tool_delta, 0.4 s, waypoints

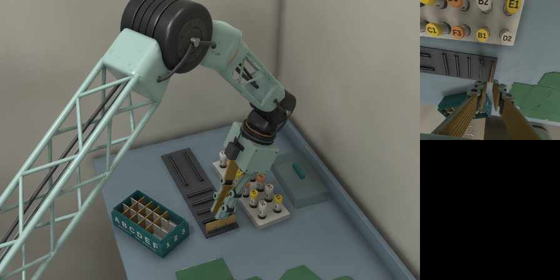R -1 1081 1036, -39 91 -17, 40 0 -91, 16. Base. Camera 1165, -2 63 78, 100 3 0

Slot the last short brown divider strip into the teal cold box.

R508500521500500501500 B500500500
